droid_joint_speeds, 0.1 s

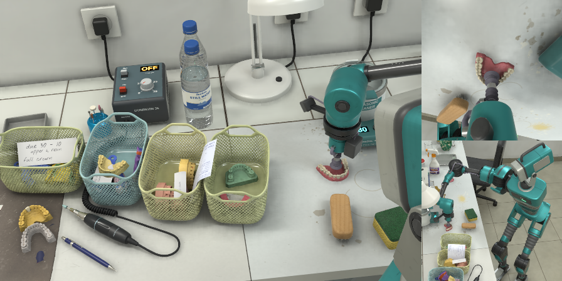R joints 129 77 -118 99 -91 70 -159, 394 -358 20, 0 0 -100, 0 -100 0, 0. Torso joints 346. Camera 66 339 804, 51 -52 -68, -76 -65 -7

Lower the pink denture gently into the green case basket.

[-0.14, -0.06, -0.02, -0.06, -0.02, -0.15, 0.01, 1.00, 0.000]
